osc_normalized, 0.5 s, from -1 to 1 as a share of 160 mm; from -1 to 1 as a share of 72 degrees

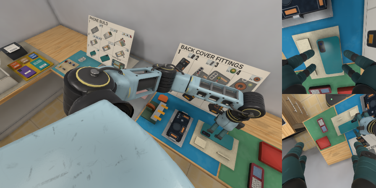R 545 -165 331, 0 0 -100, 0 100 0, 112, tips 19 -66 131, 19 66 131, -19 66 131, -19 -66 131. L 496 23 71, -1 -2 -100, 98 22 -1, 60, tips 19 38 120, 19 -38 120, -19 -38 120, -19 38 120. Base. Head 58 55. Camera 93 60 624, 30 49 -82, 85 -53 0

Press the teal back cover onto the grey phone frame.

[0.000, -0.003, 0.000, 0.000, 0.000, 0.000, -1.00, 0.000, 0.000, 0.000, 0.000, 0.000, 0.000, 0.000, 0.000, 0.000, 0.000, 0.000, 0.000, 0.066, -0.144, -0.180, 0.011, 0.000, 0.102, -0.08, 0.000, 0.000, 0.000, 0.000, 0.000, 0.000, 0.000, 0.000, 0.000, 0.000, 0.000, 0.000, 0.000, 0.000, 0.000, 0.000, 0.000]
